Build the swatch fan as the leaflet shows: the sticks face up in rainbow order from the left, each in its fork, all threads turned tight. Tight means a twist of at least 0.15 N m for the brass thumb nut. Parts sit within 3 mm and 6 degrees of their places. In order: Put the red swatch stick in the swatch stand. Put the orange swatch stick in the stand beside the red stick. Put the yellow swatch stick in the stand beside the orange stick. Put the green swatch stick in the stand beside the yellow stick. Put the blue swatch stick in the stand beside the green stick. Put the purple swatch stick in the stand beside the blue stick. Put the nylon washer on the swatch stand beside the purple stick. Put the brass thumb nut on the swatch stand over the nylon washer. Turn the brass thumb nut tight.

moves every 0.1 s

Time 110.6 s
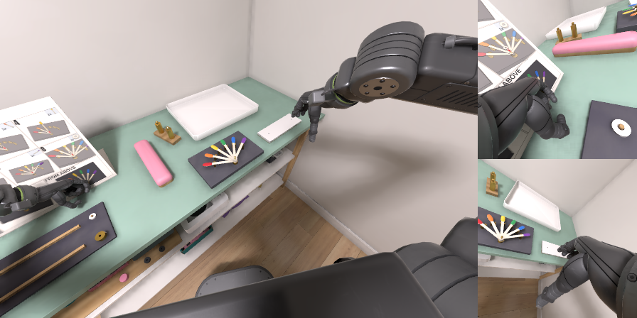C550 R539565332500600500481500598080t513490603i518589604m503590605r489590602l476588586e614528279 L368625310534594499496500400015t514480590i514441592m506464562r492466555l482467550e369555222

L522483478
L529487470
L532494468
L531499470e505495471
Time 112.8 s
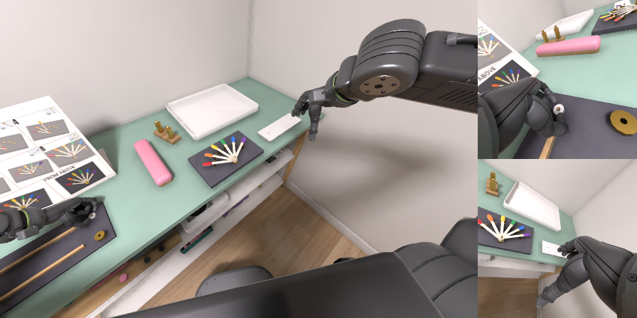C550 R539564332500600500481500598080t513490603i518589604m503590605r489590602l476588586e614528279 L383626295534594498496500400010t514477590i514444592m506464562r492466555l482467550e371551207

Li500505500
Lt500503500i501505500
Li501505500
Lt500501500i500501500
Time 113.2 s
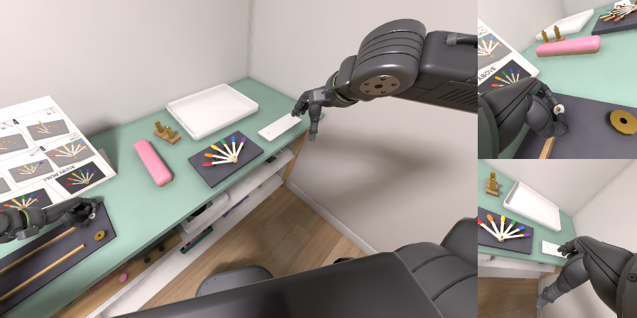C550 R539564332500600500481500598080t513490603i518589604m503590605r489590602l476588586e614528279 L383626295534594498496500400009t515479591i515450592m506464562r492466555l482467550e371551207

Lt500496499i500502498l500500499
Lt500493498i500504497m500500497r500500497l500500498
Lt500495498i501503498
Lt500497499i501504499l501500498
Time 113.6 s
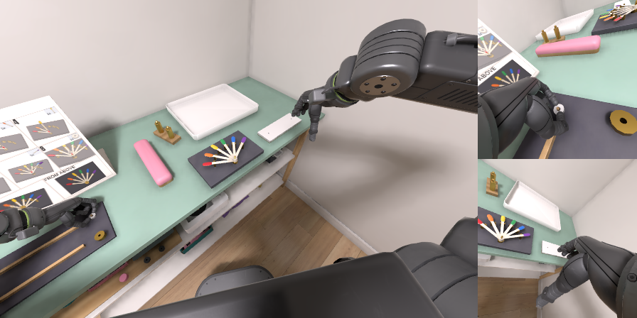C550 R539564332500600500481500598080t513490603i518589604m503590605r489590602l476588586e614528279 L383626295534594498496500400007t515476590i515449591m506464559r492466553l482467548e371551207

Lt500497499m500500497r500500498l501500498
Lr500500498
Lm500500497r500500498l500500498
Lt500497498i500505498m500500497r500500498l500500498
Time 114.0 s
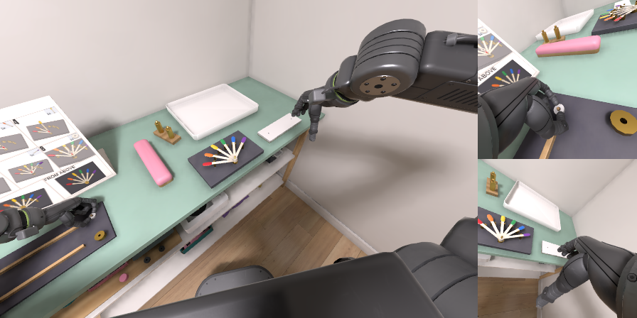C550 R539564332500600500481500598080t513490603i518589604m503590605r489590602l476588586e614528279 L383626295534594498496500400007t515476591i515449592m506464556r492466551l482467546e370551207

Lr500500498
Lt500496498l500500498
L500496500m500499499r499499498
L500488500i501506497m500499499l500499499
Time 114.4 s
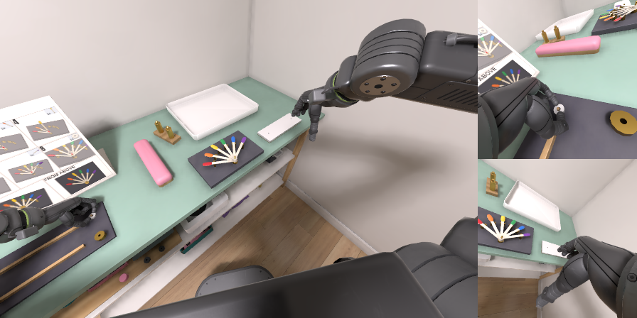C550 R539564332500600500481500598080t513490603i518589604m503590605r489590602l476588586e614528279 L383626295534594498496500400007t515476591i515449592m506463554r492466548l482467544e371551207

L504478501t500495498i501507497m500499499l500499499
L511469504501501500500m500499499r500499499
L521464509501502500500t500494497i501507496l500499499
L530462513500503500500t500493496i501508495r500499499
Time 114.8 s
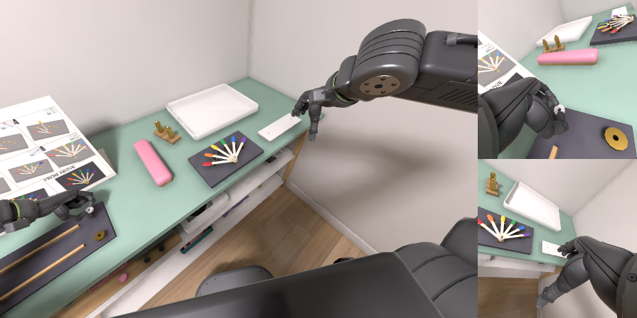C550 R539564332500600500481500598080t513490603i518589604m503590605r489590602l476588586e614528279 L387616297534594498495500400008t515476591i515449592m506462553r492465547l482465543e371550205

L536462516500504500500t500492496i502508495
L539462517500504500500
L541467519500504500500
L545476520500504500500
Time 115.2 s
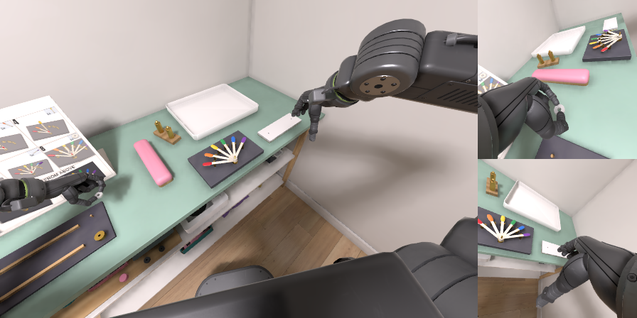C550 R539564332500600500482500598080t513490603i518589604m503590605r489590602l476588586e614528279 L400604303534594496490500400007t515476591i516449591m506462553r492464547l482465543e370550208

L548486521500505499500
L550493522501505499500
L551497523501505499500e496507542
L552499523501505500500e498506546
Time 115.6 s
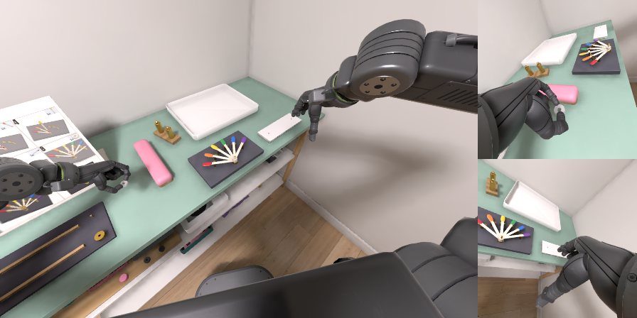C550 R539565332500600500481500598080t513490603i518589604m503590605r489590602l476588586e614528279 L416602311534594495485500401007t515476591i516450591m506462553r492464547l482465543e369553220

L552499523500505500500e501504550
L552499523500505500500
L552499523500505500500
L551499523501505500500
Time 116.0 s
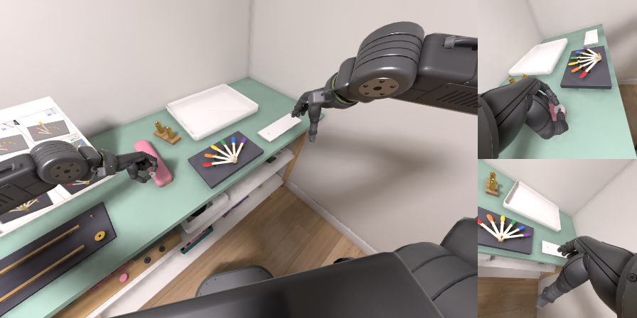C550 R539565332500600500482500598080t513490603i518589604m503590605r489590602l476588586e614528279 L434602319533594492478499402007t514476591i516450591m506462553r492464547l482465543e369555237

L551499522501505500500
L551499522501505500500
L551499522501505500500e520505551
L551500523501505500500e524504551
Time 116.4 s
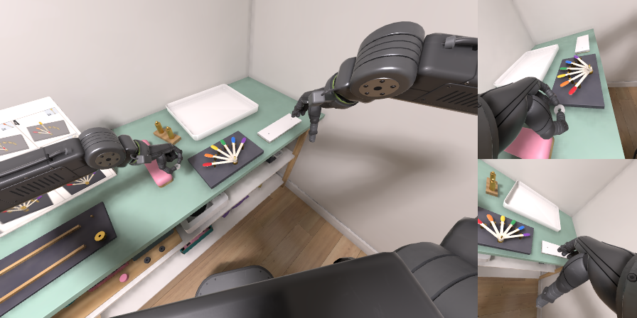C550 R539565332500600500482500598080t513490603i518589604m503590605r489590602l476588586e614528278 L451602327532594490473500404007t514476591i516450591m506462553r492464547l482465543e375557254

L551499523501505500500e527501550
L551500523501505500500
L551500523501505500500
L551502523501505499500
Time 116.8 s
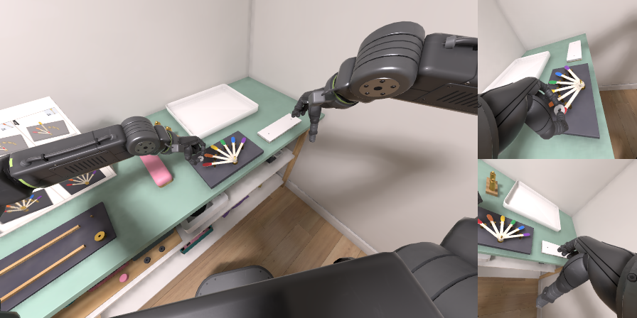C550 R539565331500600500482500598080t513490603i518589604m503590605r489590602l476588586e614528278 L469602335532594489466500406007t514476591i516450591m506462553r492464547l482465543e384558271

L550506522501505499500
L548512522501504499500
L546516521501504500500t501492496i500508497e539509532
L543518519501504500500
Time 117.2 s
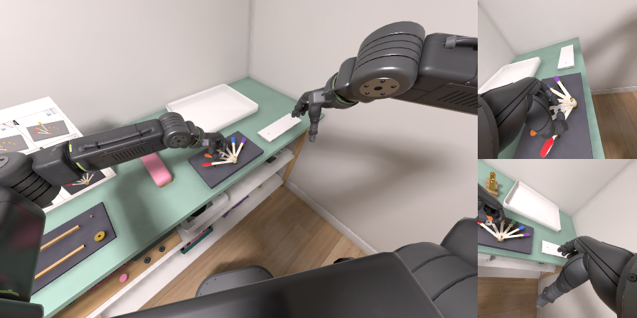C550 R539565331500600500482500598080t513490603i518589604m503590605r489590602l476588586e613528278 L485606343531594487461500408007t515476591i515449592m506462553r492464547l482465543e397561284

L536518516501503500500
L526519512501502500500
L515515507
L507509503501501500500
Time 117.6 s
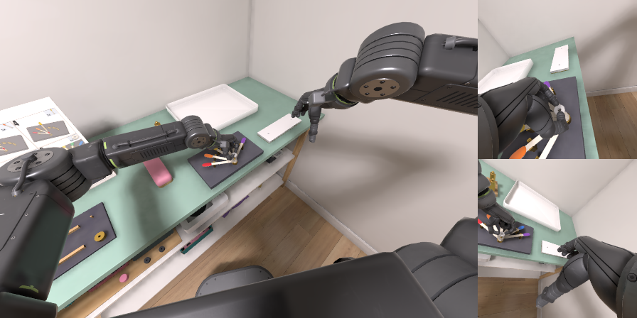C550 R539565331500600500482500598080t513490603i518589604m503590605r489590602l476588586e613528278 L494612347531594486459500409007t515476591i515449592m506462553r492464547l482465543e407564290

hold
hold
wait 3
L498499499
L497499498
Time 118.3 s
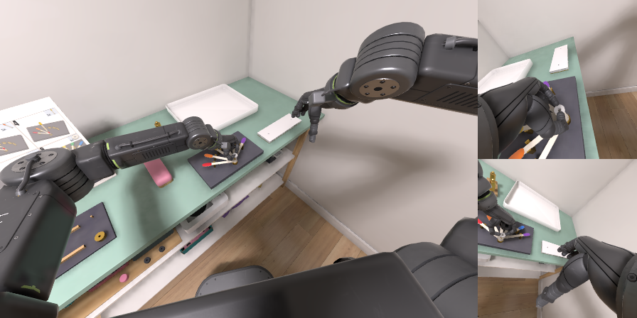C550 R539565331500600500481500598080t513490603i518589604m503590605r489590602l476588586e613528278 L494613347531594487458501409007t515476591i515449592m506462553r492464547l482465543e408565290

hold
hold
L499500499
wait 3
L499501499
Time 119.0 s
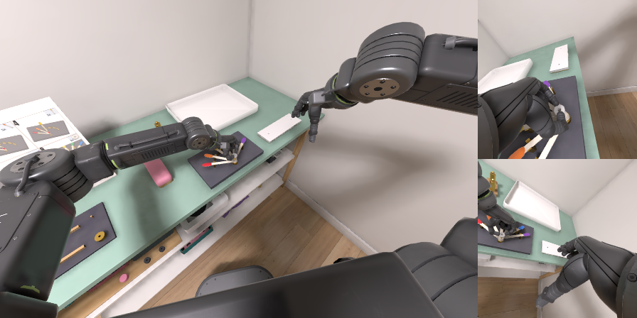C550 R539565331500600500481500598080t513490603i518589604m503590605r489590602l476588586e613528278 L494613347531594487458501409007t515476591i515449592m506462553r492464547l482465543e408565290

L499502499
L499505499
L499506499
L499507499
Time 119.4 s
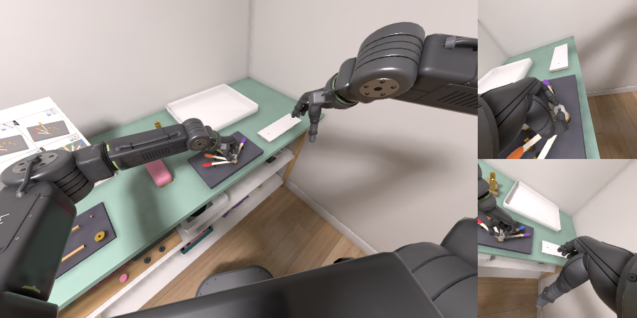C550 R539565331500600500481500598080t513490603i518589604m503590605r489590602l476588586e613528278 L494614347531594487458501409007t515476591i515449592m506462553r492464547l482465543e408566290

L499507499
L499507499
L499506499
hold
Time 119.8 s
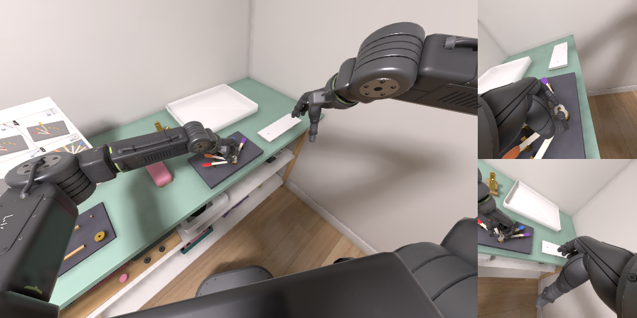C550 R539565331500600500481500598080t513490603i518589604m503590605r489590602l476588586e613528278 L494617347531594486458500409007t515476591i515449592m506462553r492464547l482465543e408567290

hold
hold
Lt500493496
Lt500497498i501504498
Lt500501500i500499500
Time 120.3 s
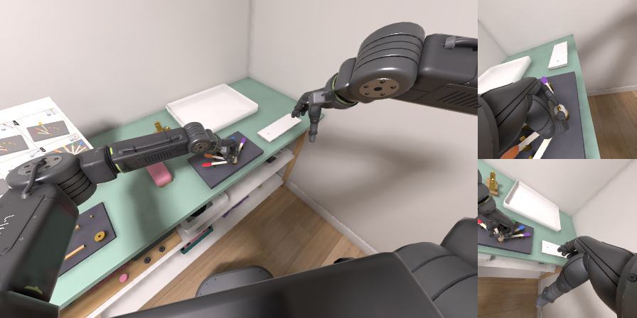C550 R539565331500600500481500598080t513490603i518589604m503590605r489590602l476588586e613528278 L494617347531594487458501409007t516476591i515449592m506462553r492464547l482465543e408568290

hold
Lt500502500i500498500
Lt499505500i499493500m500501502r500500501l500500501
Lt499505500i499492499m500501505r500503503l500500503
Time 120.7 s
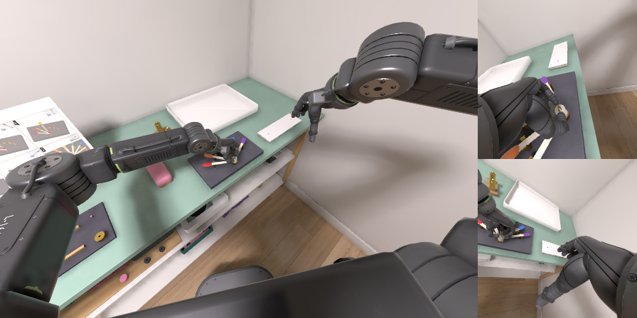C550 R539565331500600500481500598080t513490603i518589604m503590605r489590602l476588586e613528278 L494617347531594487458501409011t515478591i515447592m506462553r492464547l482465543e408568290

Lt499502500m500502506r500502505l500501503
Lm500501506r500501503l501502505
Lm499500504r500500502l500501503
Lm499500503r500499503
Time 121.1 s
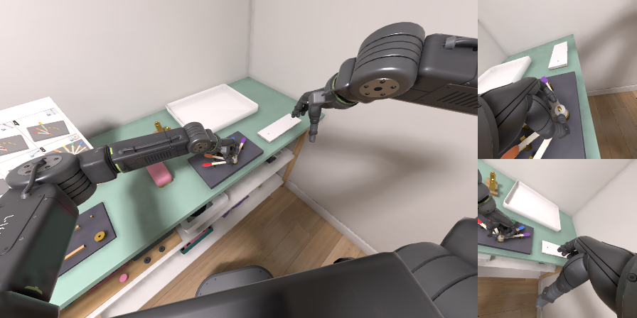C550 R539565331500600500481500598080t513490603i518589604m503590605r489590602l476588586e613528278 L494617347531594487458501409015t514480591i514441591m506464560r492466551l482467548e408568290

L500498499r500499503l500500501
L500495499i500501500m500500501r500499503
L500489499r500500502
L499482498l501500501
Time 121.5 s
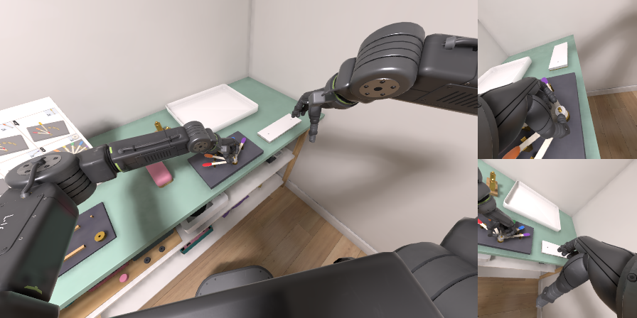C550 R539565331500600500481500598080t513490603i518589604m503590605r489590602l476588586e613528278 L494617347531594487458501409015t514480591i514441591m505464562r492465554l482467549e408567290

L499478498
L499478499e499488502
L499484499l500501501e498489501
hold
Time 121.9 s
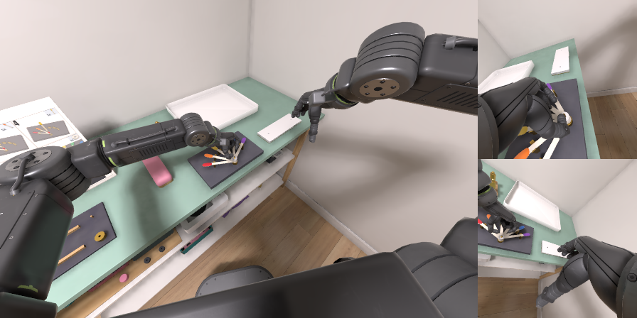C550 R539565331500600500481500598080t513490603i518589604m503590605r489590602l476588586e613528278 L494609347531594487458501409015t514480591i514441591m505464562r492466555l482467550e407563290

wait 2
L500499499
hold
Li500499501
Lt500503504i500495506m500500505
Lt500512512i501485513m499496522
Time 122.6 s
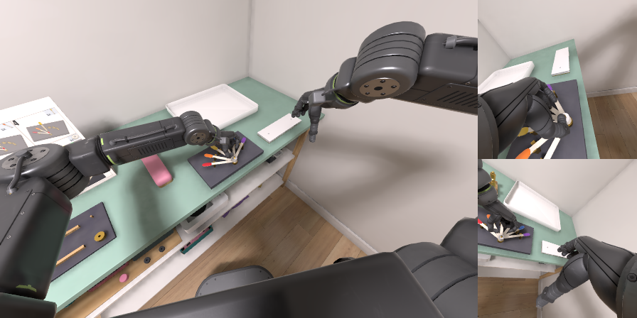C550 R539565331500600500481500598080t513490603i518589604m503590605r489590602l476588586e613528278 L494608347531594487458501409016t514480592i514440593m505464563r492466555l482468550e407562290

Lt501524513i503476512m499476538
Lt499526508i504477506m501455536
Li504489501m503455523
Lt498509499i502495499m500467506
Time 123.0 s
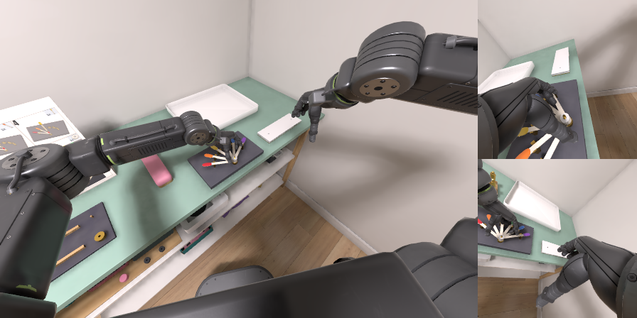C550 R539565331500600500481500598080t513490603i518589604m503590605r489590602l476588586e613528278 L494609347531594487458501409075t514507604i518413605m505426606r492466555l482468550e407562290

Li502498500m500484500
hold
hold
L494490496t500496501i500506501m500504499
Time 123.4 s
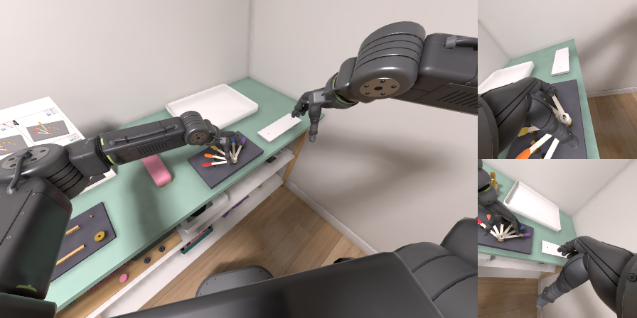C550 R539565331500600500481500598080t513490603i518589604m503590605r489590602l476588586e613528278 L494609347531594487458501409081t513510603i520412605m505411606r492466555l482468550e407562290

L488481491t500490501i500511500m500510499
L475479482501499502500t500488501i500510500m500511500
L464484473501499504500t500488500i500507499m500512500
L454491466502498505500t500489500i500507499m500512500
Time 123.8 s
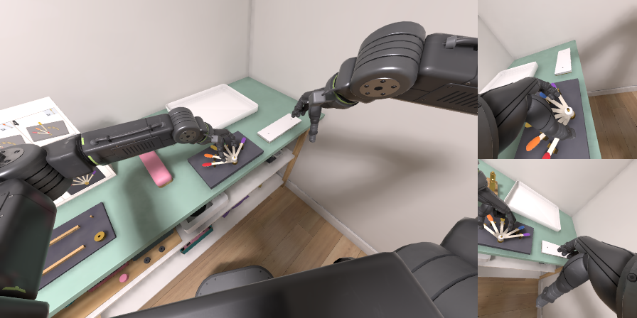C550 R539565331500600500481500598080t513490603i518589604m503590605r489590602l476588586e613528278 L487603343529595488459501409062t513498605i519424606m505422605r492466555l482468550e400559286

L449494463501498505500t500488500i500511500m500512500
L447497461501498505500t500498500i501500500m500501500e456490458
L446498461501499505500t500486499i500505500m500505499r500500499l500499499
L447499460501499505500t499500500i500502500m500502500r500501500l500499500
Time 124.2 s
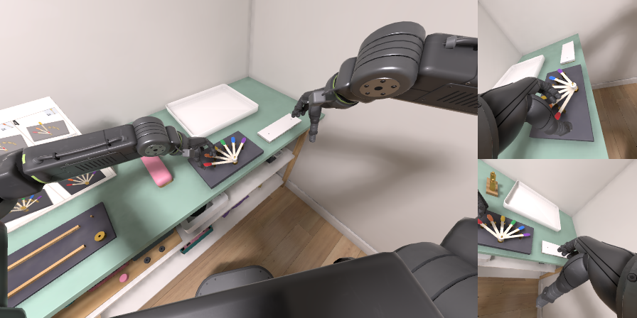C550 R539565331500600500481500598080t513490603i518589604m503590605r489590602l476588586e614528278 L472602332525596491461501408047t513490605i520430606m505431605r492466555l482468550e386557273

L447500460501498505500t500497500m500505500
L447500460501498506500t500495499i500503500
L447500461501498506500t502478495i499510499m500509498r500499498l501500498
L447500461501499506500t500496500i500503500m500502500r500499500l501501500
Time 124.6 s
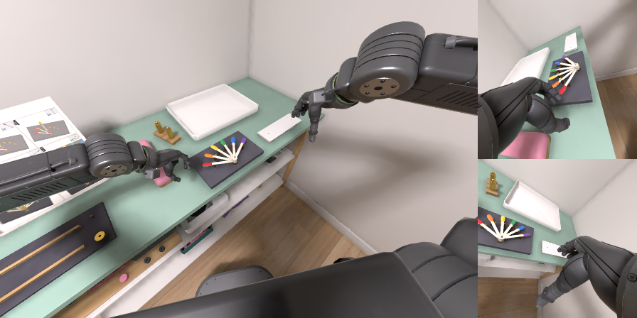C550 R539565331500600500481500598080t513490603i518589604m503590605r489590602l476588586e614528278 L452602318518598494464501407030t513479604i519436605m505437605r492466555l482467550e374555254

L447500461501499505500t500507501i501500500m500499501r500500501
L447500461501498505500t499513502i501496500m500496501
L447500461501498506500
L447500461501498506500
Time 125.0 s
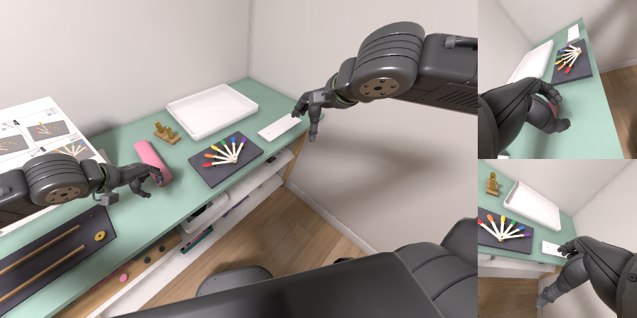C550 R539565332500600500481500598080t513490603i518589604m503590605r489590602l476588586e614528279 L434602305513599496466501406036t513485604i520436605m505436605r492467556l483468550e369553230

L447500461501498506500
L447504461501498505500
L448509462501498505500e514495433
L451517464501498505500e516496439
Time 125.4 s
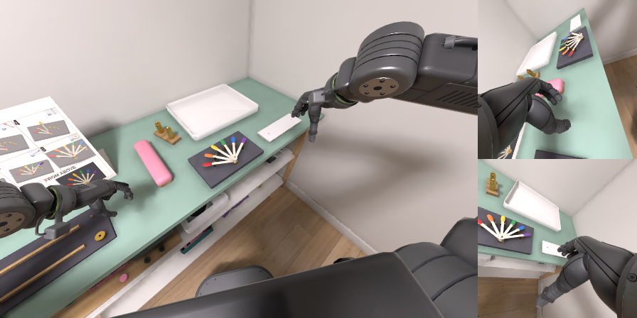C550 R539565332500600500481500598080t513490603i518589604m503590605r489590602l476588586e614528279 L418602294507600498468501405037t513485604i520436605m505436605r492467556l483468550e371551205

L454522466501499505500e518498449
L460525470501499504500e517496462
L467526475500499504500
L478526483
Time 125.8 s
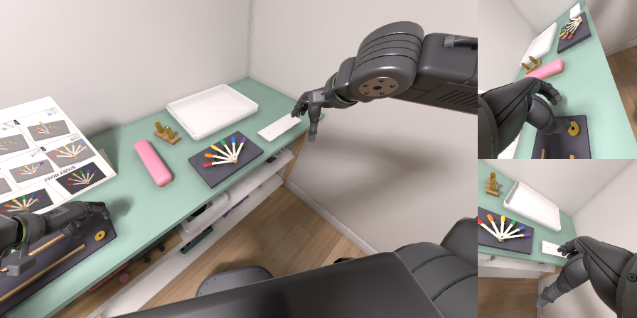C550 R539565332500600500481500598080t513490603i518589604m503590605r489590602l476588586e614528279 L401611282502600500469501405037t513485604i520436605m505436605r492467556l483468550e377549190

L488523490500499502500
L495516496
L499508498
hold
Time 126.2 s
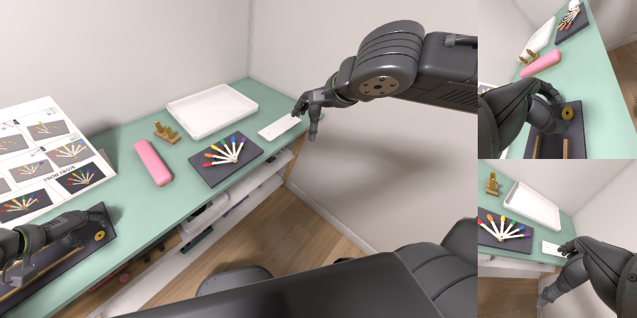C550 R539565332500600500481500598080t513490603i518589604m503590605r489590602l476588586e614528279 L398617280500600500470500405037t513485604i520436605m505436605r492467556l483468550e377548189

hold
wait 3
L501499500
L502499500
hold
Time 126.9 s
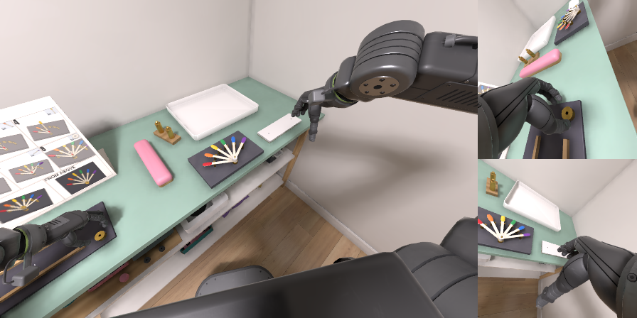C550 R539565332500600500481500598080t513490603i518589604m503590605r489590602l476588586e614528279 L398617280500600500470500405037t513485604i520436605m505436605r492467556l483468550e377549190

hold
hold
L500507498
L500513498
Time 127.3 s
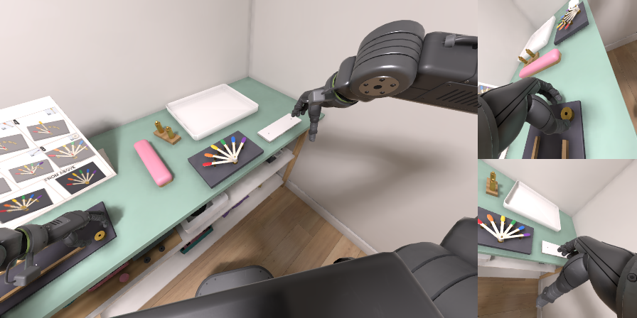C550 R539565332500600500481500598080t513490603i518589604m503590605r489590602l476588586e614528279 L398618280500600500470500405037t513485604i520436605m505436605r492467556l483468550e377549190

L500517498
L500515499
hold
L501504499
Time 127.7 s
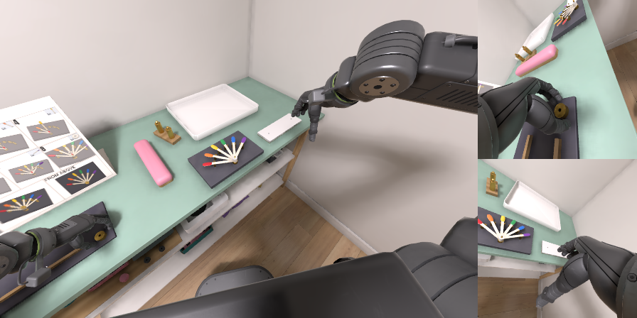C550 R539565332500600500481500598080t513490603i518589604m503590605r489590602l476588586e614528279 L398623280500600500470500405037t513485604i520436605m505436605r492467556l483468550e376549192

hold
hold
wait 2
Lt500495500i500505500m500505500
hold
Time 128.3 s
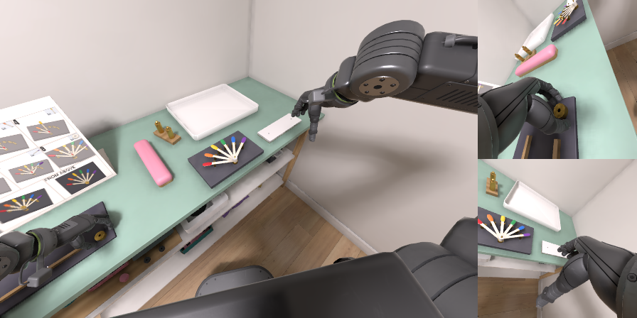C550 R539565332500600500481500598080t513490603i518589604m503590605r489590602l476588586e614528279 L398623280500600500470500405035t513485604i520437605m505437605r492467556l483468550e376549192

Lt500495500i500505500m500505500
Lt500496500i500505500m500505500
Lt500496500i500504500m500505500
Lt500496500i500505500m500505500
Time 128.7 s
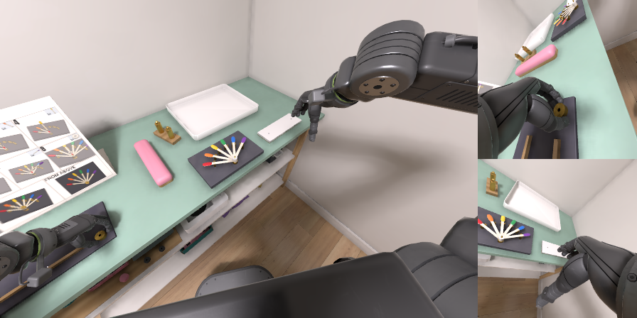C550 R539565332500600500481500598080t513490603i518589604m503590605r489590602l476588586e614528279 L398623280500600500470500405024t513480605i520443605m505443605r492467556l483468550e376549192

Lt500495500i500505500m500505500
Lt500500499i500503500m499500500
L500500499t500492498i499502499m500503499r500500499
Lt501485496i499505498m500506497r500500498l500500498
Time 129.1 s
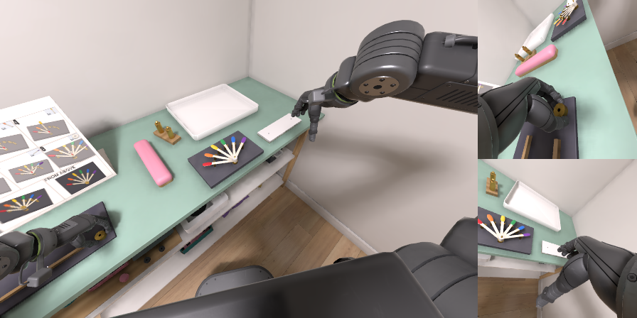C550 R539565332500600500481500598080t513490603i518589604m503590605r489590602l476588586e614528279 L398623280500600500470500405021t513479604i520445605m505445605r492467555l483468550e376549192

Lt502480494i499507497m500508496r500500497
Lt502482495i499508498
Li498509498m500509497r500500498l501500498
Lr500500498
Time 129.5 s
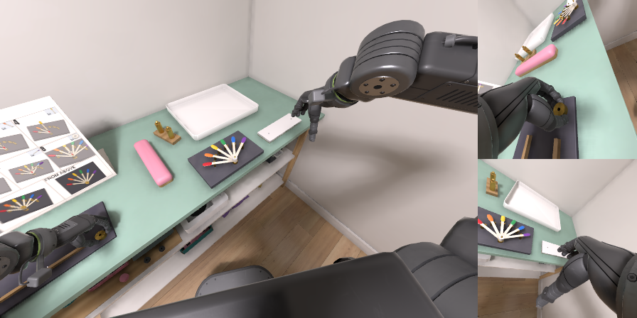C550 R539565332500600500481500598080t513490603i518589604m503590605r489590602l476588586e614528279 L398623280500600500470500405019t513477604i520446605m505446605r492467552l483468548e376549192

Lt501483495r500500498l501500498
hold
Lr500500498l500500498
hold
L500499499
L500494499r500499498l500499499
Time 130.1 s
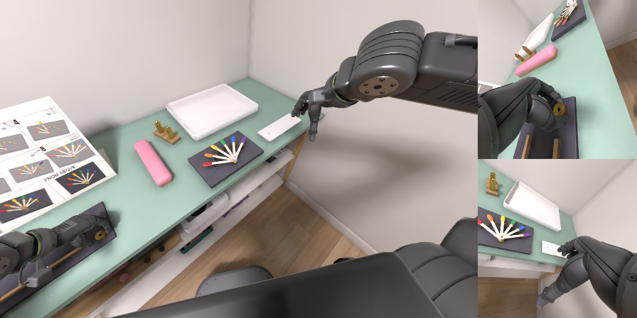C550 R539565332500600500481500598080t513490603i518589604m503590605r489590602l476588586e614528279 L398623280500600500470500405019t513477604i520446605m506446605r492467550l483467545e376549192

L500488499
L501479499
L501472499e505499489
L501465499i499509497r499499499l500499499e507500487
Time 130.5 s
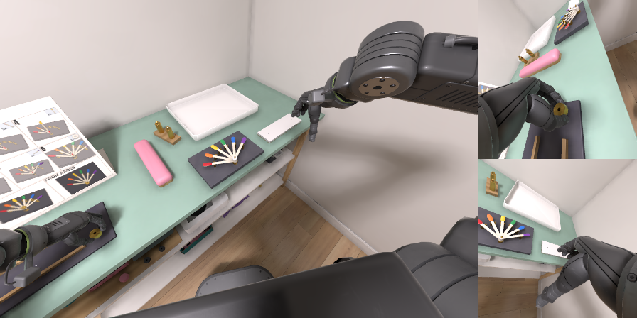C550 R539565332500600500481500598080t513490603i518589604m503590605r489590602l476588586e614528279 L398616280500600500470500405019t513477604i520446605m506446605r492466548l482466544e377549189

L500461500e506500488
L500461499e506500490
L501464499e505501493
L501475499
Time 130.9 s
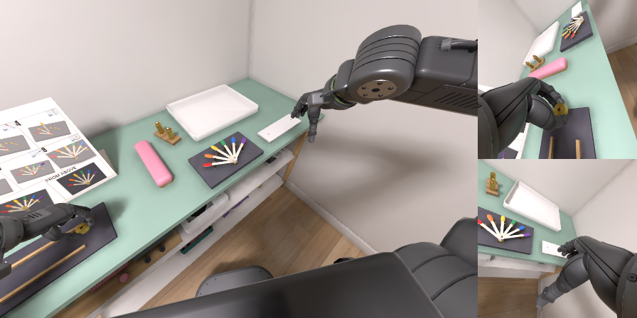C550 R539565332500600500481500598080t513490603i518589604m503590605r489590602l476588586e614528279 L398604280500600500470500405019t513477604i520446605m506446605r491465548l482466543e379549186

hold
hold
hold
hold
B496498500
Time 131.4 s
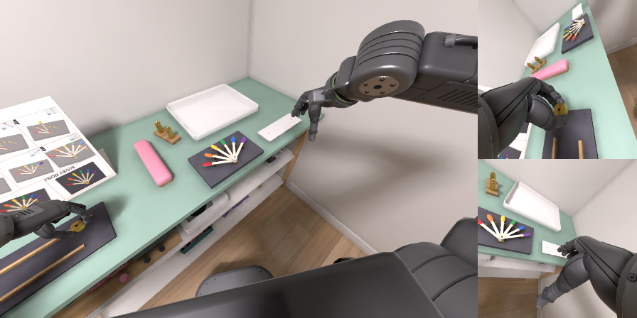C550 R539565332500600500481500598080t513490603i518589604m503590605r489590602l476588586e614528279 L398601280500600500470500405019t513477604i520446605m506446605r491465548l482466543e379548185

B486492500
B473484500
B466480499
B469482499
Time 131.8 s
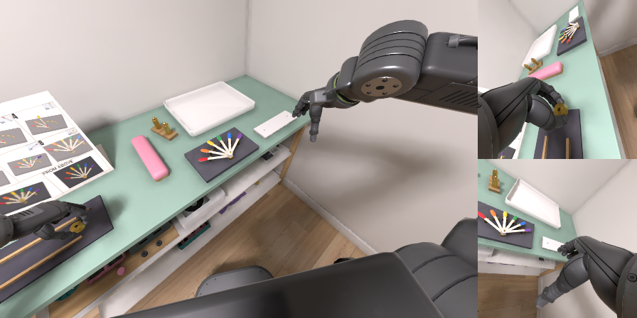C550 R540564331500600500482500598080t513490603i518589604m503590605r489590602l476588586e615528278 L399601279500600500470500405019t513477604i520446605m506446605r491465548l482466543e381548184

B482489500
hold
hold
hold
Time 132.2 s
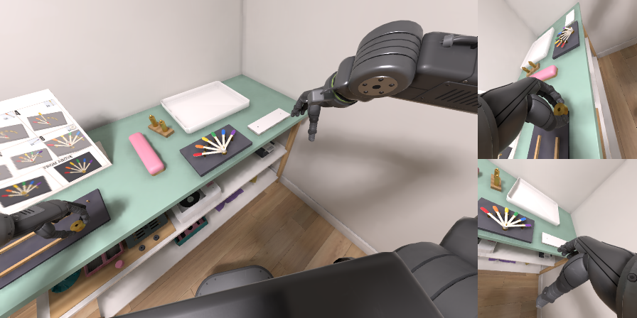C550 R539565332500600500481500598080t513490603i518589604m503590605r489590602l476588586e613528279 L398602280500600500470500405019t513477604i520446605m506446605r491465548l482466543e379548186

hold
hold
hold
hold
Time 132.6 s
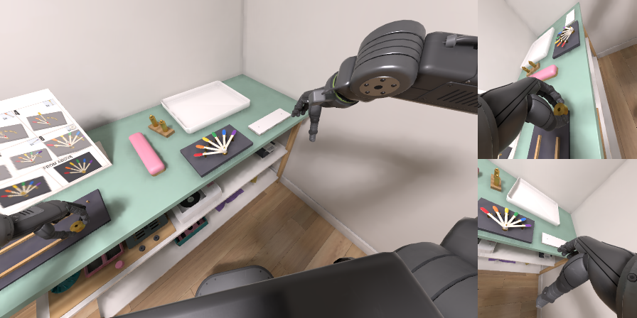C550 R539564332500600500482500598080t513490603i518589604m503590605r489590602l476588586e613528279 L398601280500600500470500405019t513477604i520446605m506446605r491465548l482466543e379548186

hold
hold
hold
hold
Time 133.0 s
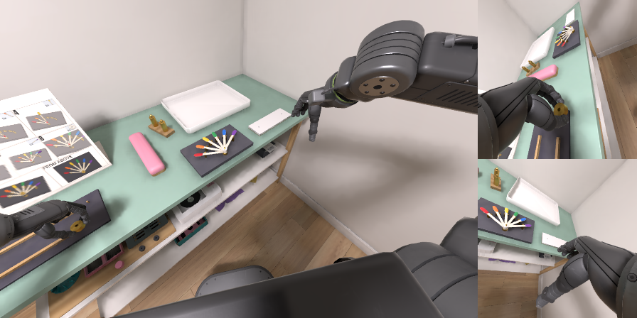C550 R539565332500600500481500598080t513490603i518589604m503590605r489590602l476588586e614528279 L398601280500600500470500405019t513477604i520446605m506446605r491465548l482466543e379548185

L507499504
L513499511
L523499520500499500500
L530499527500498500500
